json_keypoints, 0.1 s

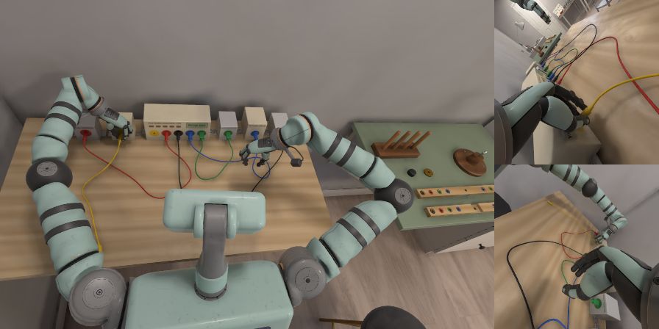R 488 -163 962, 0 0 -100, 24 97 0, 26, tips 13 20 104, 18 59 105, 4 59 105. L 686 247 847, 0 0 -100, 18 98 0, 6, tips 14 -26 105, 23 -45 105, 4 -45 105. Base. Camera 34 60 1653, 53 -24 -81, -15 -97 19
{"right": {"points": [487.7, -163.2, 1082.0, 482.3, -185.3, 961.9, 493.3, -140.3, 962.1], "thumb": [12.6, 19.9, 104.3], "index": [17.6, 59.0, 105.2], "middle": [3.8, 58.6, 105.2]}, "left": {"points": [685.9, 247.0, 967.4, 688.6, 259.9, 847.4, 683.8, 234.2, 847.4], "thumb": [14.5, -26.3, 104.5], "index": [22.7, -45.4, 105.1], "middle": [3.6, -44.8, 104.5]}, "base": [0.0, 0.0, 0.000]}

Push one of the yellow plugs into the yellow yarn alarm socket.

{"right": {"points": [487.2, -163.0, 1082.4, 481.7, -185.2, 962.3, 492.8, -139.9, 962.5], "thumb": [12.5, 19.3, 104.4], "index": [17.5, 58.9, 105.1]}, "left": {"points": [685.5, 247.0, 966.5, 687.7, 256.9, 846.5, 684.0, 237.3, 846.5], "thumb": [12.4, -40.0, 100.0], "index": [19.9, -41.6, 103.7], "middle": [3.6, -42.4, 103.1]}, "base": [0.0, -0.1, 0.000]}
